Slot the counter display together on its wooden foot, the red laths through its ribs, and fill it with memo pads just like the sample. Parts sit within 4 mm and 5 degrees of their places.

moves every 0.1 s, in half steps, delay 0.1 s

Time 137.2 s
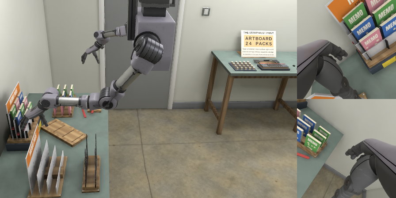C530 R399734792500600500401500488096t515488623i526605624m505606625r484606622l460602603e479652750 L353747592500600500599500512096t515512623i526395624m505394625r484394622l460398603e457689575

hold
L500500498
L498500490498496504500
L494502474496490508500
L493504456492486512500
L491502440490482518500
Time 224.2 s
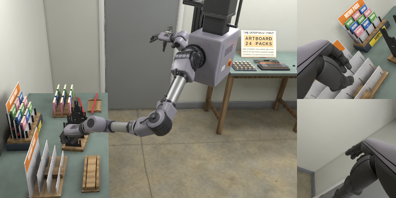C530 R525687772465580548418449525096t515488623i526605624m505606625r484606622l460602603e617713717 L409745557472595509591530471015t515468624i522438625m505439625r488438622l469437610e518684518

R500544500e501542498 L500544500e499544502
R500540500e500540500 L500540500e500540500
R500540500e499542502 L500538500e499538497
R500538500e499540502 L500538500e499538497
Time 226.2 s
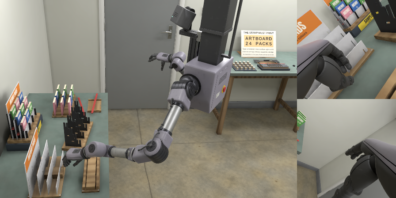C530 R525724772465580548418449525096t515488623i526605624m505606625r484606622l460602603e616752718 L409783557472595509591530470015t515468624i522438625m505439625r488438622l469437610e517722517

hold
hold
L488488498501490503500
L472474494501478504500
L453472488500464506500
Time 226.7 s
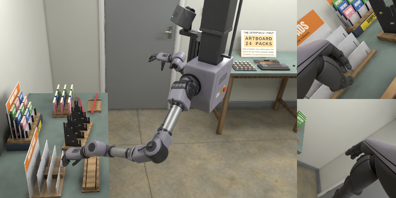C530 R526724772465581548418449525096t515488623i526605624m505606625r484606622l460602603e616752718 L407781557470595508592531475015t515468624i522438625m505439625r488438622l469437610e517722517

L440478483499452510500
L450490486499458508500
L465502492500470506500
L482504496499484504500
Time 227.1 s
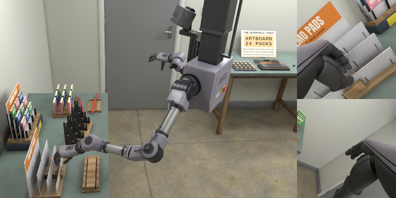C530 R525724772466580548418449525096t515488623i526605624m505606625r484606622l460602603e616752718 L396777553464593498593536503015t515468624i522438625m505439625r488438622l469437610e514732527

L494502498
hold
hold
hold
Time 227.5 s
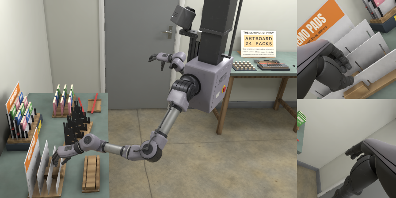C530 R525724772465581548418449525096t515488623i526605624m505606625r484606622l460602603e616752718 L394777553464593496593537507015t515468624i522438625m505439625r488438622l469437610e513735532

hold
L501520503
L501538503497500501500
L503538503
L501528503
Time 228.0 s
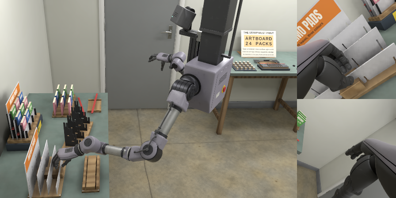C530 R526724772465581548418449525096t515488623i526605624m505606625r484606622l460602603e616752718 L394782553463593495593537507015t515468624i522438625m505439625r488438622l469437610e513738534

L500514500
Lt501498500
Lt501501501i500503501m500504500r500503500l501505500
Li500504501m500505500r500505500l501507500
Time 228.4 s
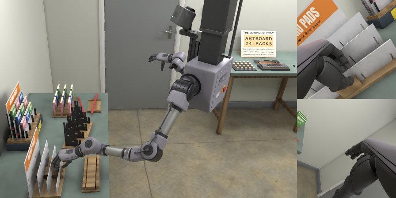C530 R526724772465581548418449525096t515488623i526605624m505606625r484606622l460602603e616752718 L395784553463593495593537507015t514469624i522438625m505439625r488438622l469437610e514739536

Li500505500m500505500l501507499
Lt501501500i499507499m500506500r500505500l501507499
Li499507499m500506500r500505500
Lt501499500m500501499r500505500
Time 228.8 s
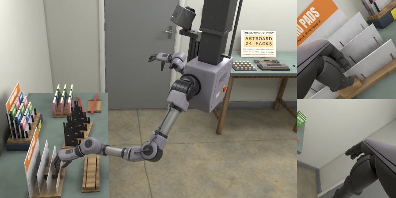C530 R525724772465581548418449525096t515488623i526605624m505606625r484606622l460602603e616752718 L395784553463593495593537507010t514470624i521444626m505445626r488444622l471446609e514739536

Lt501494499i500502498m500501498r501506500l500502500
Lt501491498i500503498m500501498r500502499
Lr500503499
Li500503499r500504498
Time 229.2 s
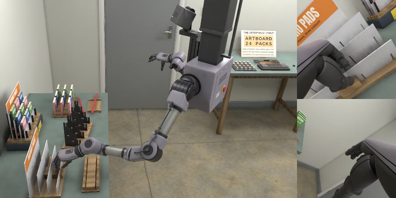C530 R525724772465581548418449525096t515488623i526605624m505606625r484606622l460602603e616752718 L395784553463593495593537507009t514469624i521445625m505445625r489445623l471449609e514739536

Lr500503499
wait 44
L499500497
L497490497501500496500
L494470498503500484500t501491498i500504499r500504498
L492452497503500473500t501492498i500505498m500503499
L496452501502500469500t501495499i500504499r500502499l500499500
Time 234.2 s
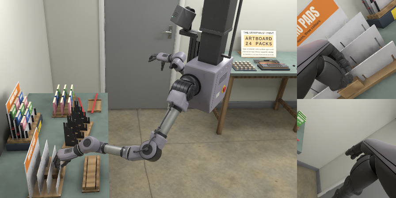C530 R526724772465581548418449525096t515488623i526605624m505606625r484606622l460602603e616752718 L394781553468595496594532507002t515463623i521446625m505446625r489447622l471449609e511737535

L497464503503500473500t501495499i500503499m500502500
L499482502502500484500t499505502i500497501m500499501r500500501
L500492500t499502502i500501501m500501501
Lt499500502
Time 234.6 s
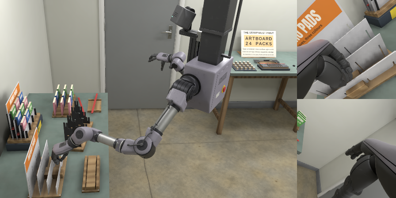C530 R525724772465580548418449525096t515488623i526605624m505606625r484606622l460602603e616752718 L394774553486599498599514508000t516460622i521448624m505448624r489449621l471448609e504731534

Lt500497501
Lt500496500m500501500
Li500502500
Lt501493498i500504499m500502500
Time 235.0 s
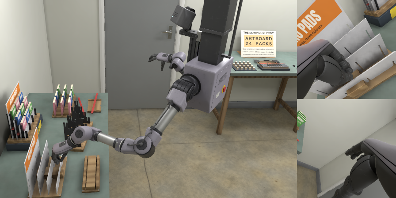C530 R525724772465581548418449525096t515488623i526605624m505606625r484606622l460602603e616752718 L394773553487599498599514508000t515461625i521449626m505449625r489449622l471448609e504731534

L500502500t501489496i499507497m500503498
Lt501492497i500505498m500502499
Lt501496499i500502499m500501500
Lm500501500
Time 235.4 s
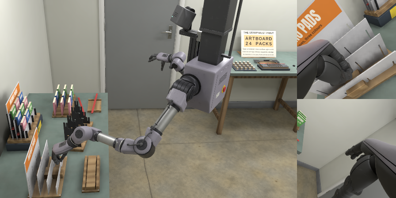C530 R525724772465581548418449525096t515488623i526605624m505606625r484606622l460602603e616752718 L394773553486599498599514508000t514459624i521449626m505450625r489449622l471448609e504731534

hold
L502500501501500504500t501497499i500502499m500500499r500499500l500499500
L506500500500498511500t501502500i500497500m500495500r500495500l499495501
L509504499498498518500t500507500i501490501m500490501r499492500l498491500
L509512499497500527500t500509500i501489501m500490500r499491500
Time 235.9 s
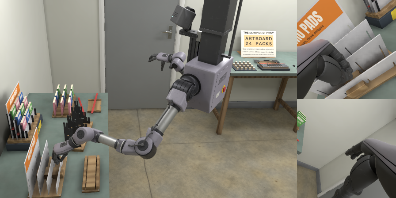C530 R525724772465581548418449525096t515488623i526605624m505606625r484606622l460602603e616752718 L395773553481598497598519509000t515460624i521447626m505447625r489446622l470445609e506731532

L504518501496500528500t500507500i501493500l499494500
L499520502496502522500i500498499
L497516503497502514500
L497508501
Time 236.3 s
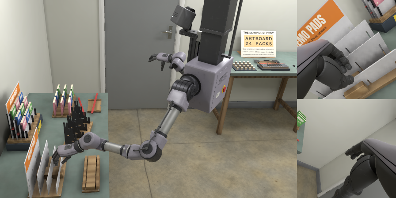C530 R526724772465581548418449525096t515488623i526605624m505606625r484606622l460602603e616752718 L395777553464593495593536507014t515468624i522439625m505439625r488439622l469438609e512735532

hold
hold
L501518498502500501500
L501536498
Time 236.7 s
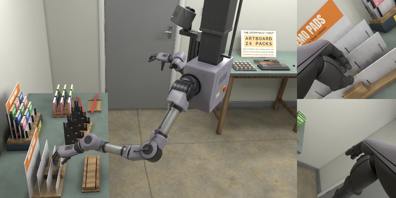C530 R525724772465580548418449525096t515488623i526605624m505606625r484606622l460602603e616752718 L394777553463593495592538507014t515468624i522439625m505439625r488439622l469438609e513736533

L501538498
L500526500
L500512500
Lt500502501
